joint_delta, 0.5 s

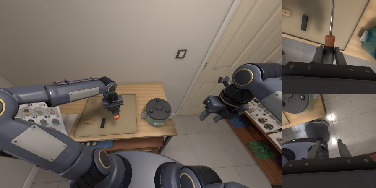R joints -8 -15 4 107 -18 92 12, 279 -262 1222, 0 1 -100, 0 -100 -1, 48. L joints 38 14 54 116 -34 65 56, 365 207 1068, 0 0 -100, 39 -92 0, 32. Torso joints 579. Base. Camera 50 9 1593, 67 7 -74, 11 -99 0

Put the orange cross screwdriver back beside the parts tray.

R500500500501500499500500 L568510533541470462189491 B500500500
